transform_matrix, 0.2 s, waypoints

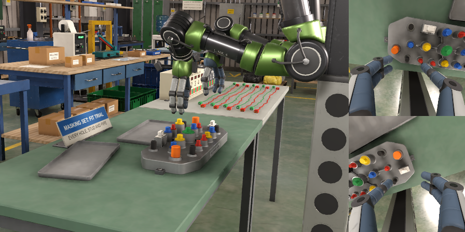R 352 -184 179, 0 0 -100, -17 -99 0, 60, tips 0 -39 146, 12 38 147, -12 37 147. L 306 180 183, 0 0 -100, 17 -99 0, 59, tips 0 39 146, 12 -38 147, -12 -38 147. Base. Camera -223 1313 430, 43 -88 -22, -90 -44 3
right matrix: 0.985 -0.172 -0.003 0.352 -0.172 -0.985 -0.003 -0.184 -0.002 0.003 -1.000 0.179; gripper: 0.060; thumb: 0.000 -0.039 0.146; index: 0.012 0.038 0.147; middle: -0.012 0.037 0.147
left matrix: 0.986 0.166 0.002 0.306 0.166 -0.986 0.001 0.180 0.002 -0.001 -1.000 0.183; gripper: 0.059; thumb: 0.000 0.039 0.146; index: 0.012 -0.038 0.147; middle: -0.012 -0.038 0.147
base: 0.000 0.000 0.000

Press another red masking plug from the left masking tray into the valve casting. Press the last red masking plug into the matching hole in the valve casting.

right matrix: 0.985 -0.172 -0.005 0.351 -0.172 -0.985 0.000 -0.198 -0.005 0.001 -1.000 0.182; middle: -0.012 0.038 0.147
left matrix: 0.985 0.170 -0.004 0.310 0.170 -0.985 -0.002 0.201 -0.004 0.001 -1.000 0.182; gripper: 0.060; index: 0.012 -0.038 0.146
